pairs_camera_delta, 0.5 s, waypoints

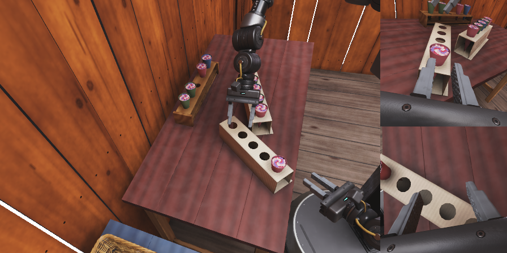R 179 -15 930, -7 97 24, -95 -14 28, 63. L 362 161 771, -50 -45 74, 84 -46 28, 24. Base. Camera 899, -12 -65 -75

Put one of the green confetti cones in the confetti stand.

R: position x=-107 y=-90 z=+101 rotation rx=+4.3 ry=+21.9 rz=+25.1 | L: position x=+0 y=+0 z=+0 rotation rx=-0.1 ry=-0.1 rz=+0.1 | base forward=+0 left=+0 turn_left=+0.0
